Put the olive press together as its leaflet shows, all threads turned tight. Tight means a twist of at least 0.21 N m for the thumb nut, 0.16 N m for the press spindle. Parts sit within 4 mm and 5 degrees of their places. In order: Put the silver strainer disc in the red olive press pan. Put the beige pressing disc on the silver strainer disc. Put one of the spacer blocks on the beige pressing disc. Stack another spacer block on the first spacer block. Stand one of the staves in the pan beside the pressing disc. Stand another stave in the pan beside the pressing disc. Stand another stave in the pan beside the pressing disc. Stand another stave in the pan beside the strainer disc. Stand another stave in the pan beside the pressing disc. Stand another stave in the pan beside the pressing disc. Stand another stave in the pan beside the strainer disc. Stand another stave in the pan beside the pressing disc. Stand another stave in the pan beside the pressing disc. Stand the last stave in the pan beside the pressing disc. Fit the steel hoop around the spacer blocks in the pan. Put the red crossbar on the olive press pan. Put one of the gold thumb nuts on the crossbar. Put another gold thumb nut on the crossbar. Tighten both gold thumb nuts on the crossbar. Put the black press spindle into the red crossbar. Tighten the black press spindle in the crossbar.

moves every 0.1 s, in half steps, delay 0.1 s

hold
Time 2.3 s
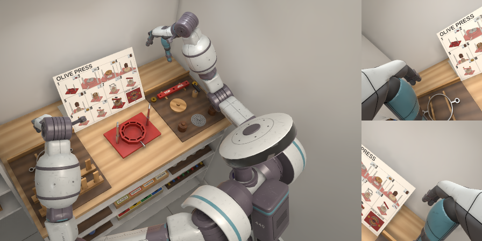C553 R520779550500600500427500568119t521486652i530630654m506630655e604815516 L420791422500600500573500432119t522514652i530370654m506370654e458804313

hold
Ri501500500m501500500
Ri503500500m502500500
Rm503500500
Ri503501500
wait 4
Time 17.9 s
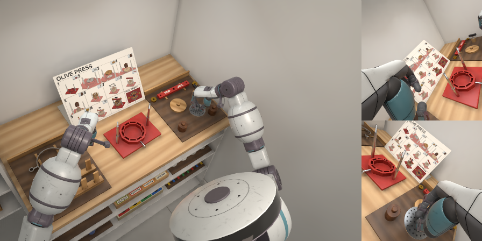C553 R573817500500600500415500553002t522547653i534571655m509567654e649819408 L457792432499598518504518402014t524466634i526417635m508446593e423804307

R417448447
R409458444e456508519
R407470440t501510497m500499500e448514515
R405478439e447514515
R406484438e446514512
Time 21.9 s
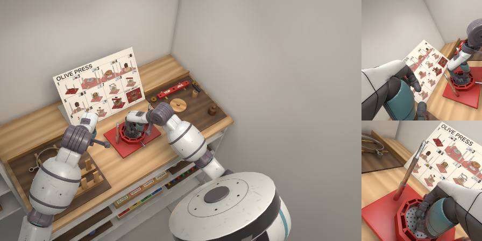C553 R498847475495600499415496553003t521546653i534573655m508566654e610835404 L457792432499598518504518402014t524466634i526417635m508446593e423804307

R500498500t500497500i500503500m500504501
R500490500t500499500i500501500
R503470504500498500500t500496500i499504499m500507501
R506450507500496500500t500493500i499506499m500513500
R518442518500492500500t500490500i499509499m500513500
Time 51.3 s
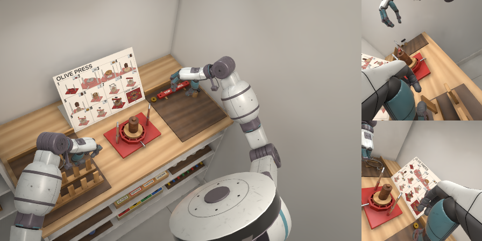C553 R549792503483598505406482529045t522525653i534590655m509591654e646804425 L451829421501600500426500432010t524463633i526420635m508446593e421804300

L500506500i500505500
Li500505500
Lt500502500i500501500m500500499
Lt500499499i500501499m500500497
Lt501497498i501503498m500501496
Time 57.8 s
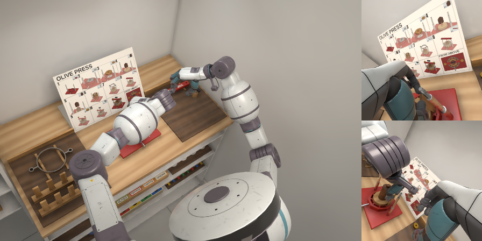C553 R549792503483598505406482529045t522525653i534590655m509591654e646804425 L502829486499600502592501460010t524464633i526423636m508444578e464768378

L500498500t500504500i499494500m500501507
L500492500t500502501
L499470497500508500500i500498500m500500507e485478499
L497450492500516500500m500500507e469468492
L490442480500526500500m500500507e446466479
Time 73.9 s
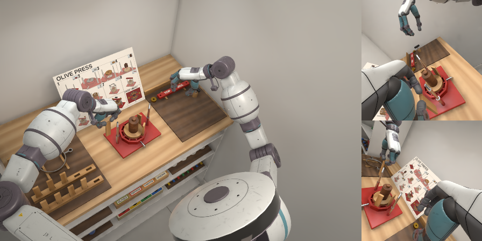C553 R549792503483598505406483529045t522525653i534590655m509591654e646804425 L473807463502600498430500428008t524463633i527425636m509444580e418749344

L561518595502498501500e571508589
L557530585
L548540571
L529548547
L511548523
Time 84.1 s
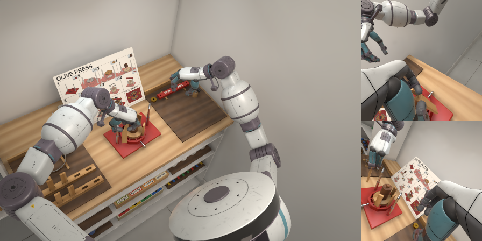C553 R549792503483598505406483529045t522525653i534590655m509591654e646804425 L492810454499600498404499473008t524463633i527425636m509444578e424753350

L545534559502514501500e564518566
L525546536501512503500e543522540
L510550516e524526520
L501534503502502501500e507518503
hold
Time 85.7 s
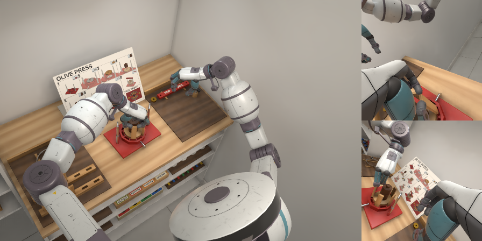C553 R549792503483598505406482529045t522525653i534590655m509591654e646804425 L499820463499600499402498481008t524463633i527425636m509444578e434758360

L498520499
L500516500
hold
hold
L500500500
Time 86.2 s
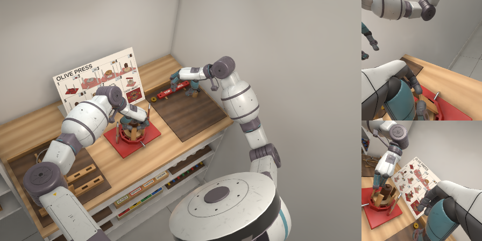C553 R549792503483598505406482529045t522525653i534590655m509591654e646804425 L499823463499600498402498480008t524463633i527425636m509444578e434760360

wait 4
L501500498
hold
hold
hold
L500512500
L500524500t501495498i501504498
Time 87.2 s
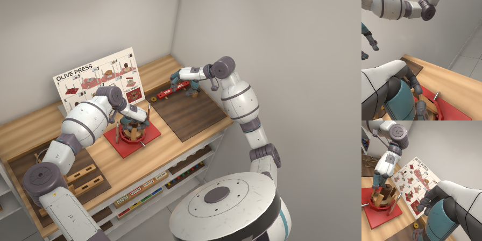C553 R549792503483598505406482529045t522525653i534590655m509591654e646804425 L499823463499600499402498480008t524463633i527425636m509444578e434761360

L500526500t500498499i500501499
L497518501t500501500i500499500
hold
L501506498t500502500i500499500
Lt500503500i499495500m500501504
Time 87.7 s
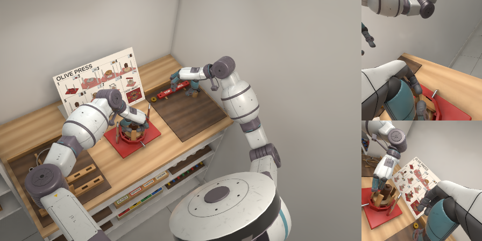C553 R549792503483598505406482529045t522525653i534590655m509591654e646804425 L498828463499600498402498480009t524464633i527424636m509444578e435763359

Lt500504500i499493500m500502508
L500496500t500502500m500501510
L500488500m500501509
L499464497500496500500t500499500m500500507e488474497
L496440494500492500500e477460492
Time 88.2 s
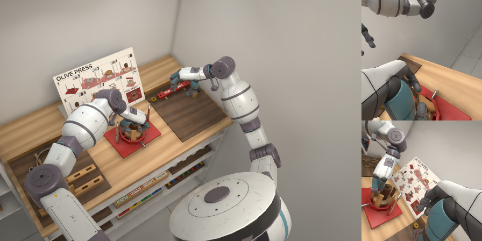C553 R549792503483598505406482529045t522525653i534590655m509591654e646804425 L499827463499600498402498480015t524467633i526417636m509446589e434761359

L491420482500488500500e465454477
L486422469501484498500e455460463
L473436450501482498500e442466441
L463458429501482498500e434476424
L450484414499480497500e429490407
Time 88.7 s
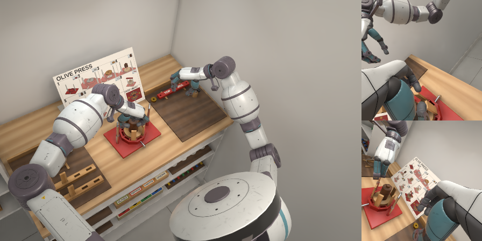C553 R550792503483598505406482529045t522525653i534590655m509591654e646804425 L495809455499600499406498467014t524467633i526417636m509446592e421751347

L439496409499480497500e431496394
L426504414499478497500e437498390
L418506421501478498500e444498389
L410508428499478497500e453500394
L406508433499480497500e460500397
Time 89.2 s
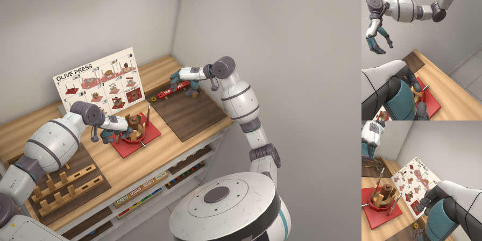C553 R549792503483598505406482529045t522525653i534590655m509591654e646804425 L477808433500600500414500449014t524467633i526417636m509446592e405750320

L403508438500480500500e468498399
L402510440500480500500e474498401
L401512442500482500500e478498406
L402518440498486499500e482502412
L404522441498490499500e488506419
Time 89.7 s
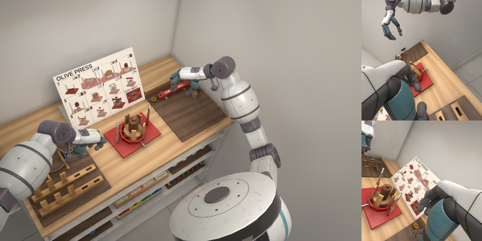C553 R549792503483598505406482529045t522525653i534590655m509591654e646804425 L451811417501600500424501435014t524467633i526417636m509446592e398750294

L405526444e493506426
L414536448e497510437
L428544455e499514451
L456554470e502518472
L477552487e503518488
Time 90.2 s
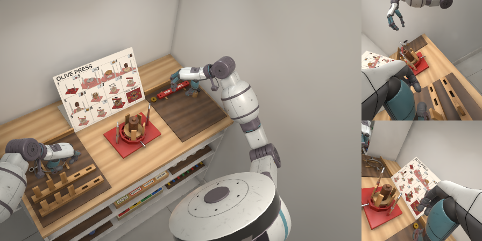C553 R549792503483598505406482529045t522525653i534590655m509591654e646804425 L430820404502600500426501433014t524467633i526417636m509446592e397754279

L495532497
L500514500
hold
hold
L501508498
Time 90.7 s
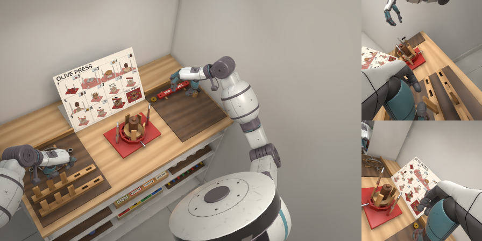C553 R549792503483598505406482529045t522525653i534590655m509591654e646804425 L428826403501600500426501433014t524467633i526417636m509446592e397755279

L501516498t500498500i500502500
L500522500t500495500i501506500
L500518500502500501500
L500512500i501506500
Li500506500
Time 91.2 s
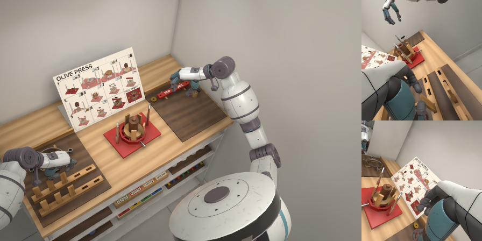C553 R549792503483598505406483529045t522525653i534590655m509591654e646804425 L428830403501600500426501433008t524462633i526422636m509446592e397757279

Lt500502500i500505500
Lt500501499i500502498
L500502500t501498498i501502497m500500497
Lt501495497i501503497m500501496
hold
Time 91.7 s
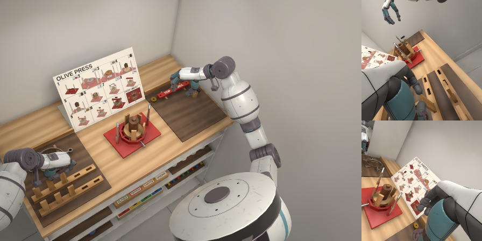C553 R549792503483598505406483529045t522525653i534590655m509591654e646804425 L428830403501600501426501433008t524464633i527425635m509446591e397757279

Lt500494498i501506498m500500496
Lm500500496
Lm500500496
Lm500500496
hold
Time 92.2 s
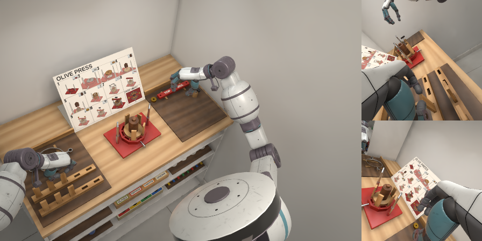C553 R549792503483598505406482529045t522525653i534590655m509591654e646804425 L428830403501600501426501433007t525463633i527425635m509447585e397757279

L500482500m500500496
L500460500
L499442502e495472496
L501438503500498500500m500499498
L508438515498490499500
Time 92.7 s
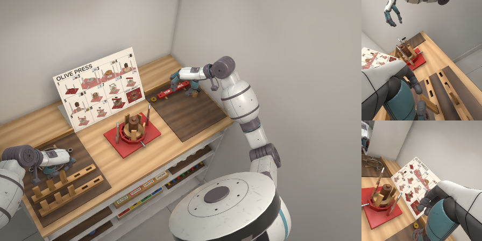C553 R549792503483598505406482529045t522525653i534590655m509591654e646804425 L428822403501600501426501433007t524463633i527425635m509447580e397753278

L518438533498480499500
L527442559500470500500m500498499
L535446581500466500500e499470557
L539458596500464500500e502470574
L540466603500462500500e507472583
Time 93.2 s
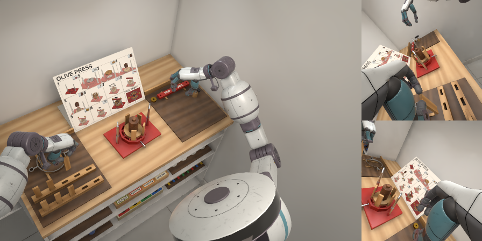C553 R549792503483598505406483529045t522525653i534590655m509591654e646804425 L435807416501600500443500418008t524463633i527425635m509444578e397746290

L539474605502462501500e512478587
L536478606502462501500e516478592
L539482605502462501500e522480594
L543482605502462501500e527480597
L555478599502462501500e532478595
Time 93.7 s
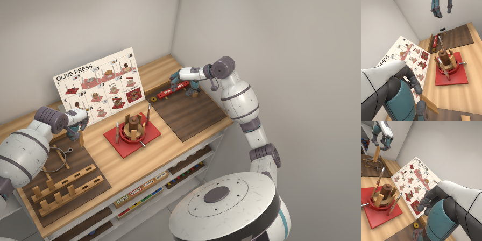C553 R549792503483598505406483529045t522525653i534590655m509591654e646804425 L445800443502600499473500404008t524463633i527425635m509444578e402740314

L565480591502462501500e537480595
L579476577504462502500e539478591
L587476564502462501500e543480587
L594484549501462503500e546484584
L596494541501464503500e550490581
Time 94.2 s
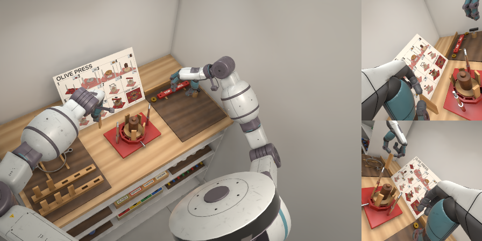C553 R549792503483598505406483529045t522525653i534590655m509591654e646804425 L464795464502600500507500400008t524463633i527425635m509444578e413735338

L587528530501464503500e547508573
L571556523502464501500e544526565
L549582514502464501500e540542552
L529596509500464500500e538552542
L516592503500472500500e530550530
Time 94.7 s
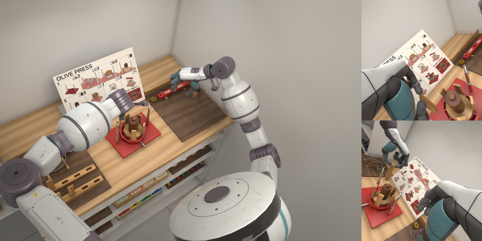C553 R550792503483598505406483529045t522525653i534590655m509591654e646804425 L482807470501600501539500408008t524463633i527425635m509444578e424742353

L508574502500482500500
L503544499
hold
hold
L500500500
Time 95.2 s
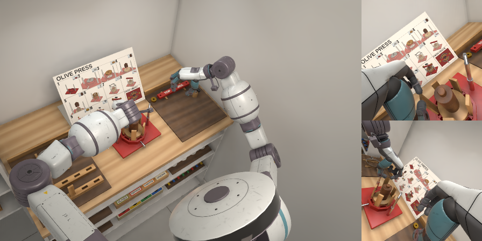C553 R549792503483598505406482529045t522525653i534590655m509591654e646804425 L483819470502600501549500413008t524463633i527425635m509444578e427748355

hold
hold
L502508501501500503500
L502516501
L503520499
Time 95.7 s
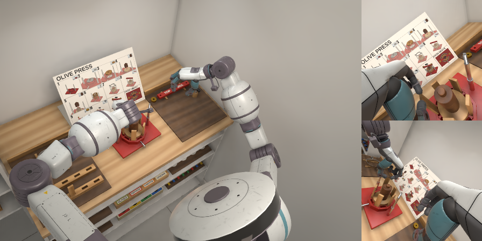C553 R549792503483598505406482529045t522525653i534590655m509591654e646804425 L484821470501600501549501413008t524463633i527425635m509444578e427749356

L500516500
hold
hold
hold
L498512499
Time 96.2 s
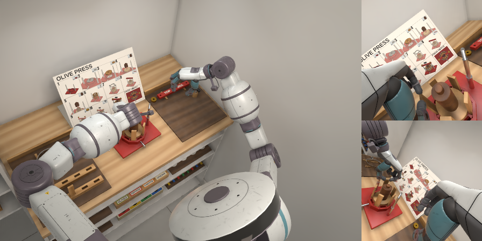C553 R549792503483598505406482529045t522525653i534590655m509591654e646804425 L484823470500600501549501413008t524463633i527425635m509444578e428750356

L498524499t500496498i500504498
L500526500t500499500i500502500e502510501
L499518502t500501500i500499500e502502501
L499508502
Lt500501500i500498500
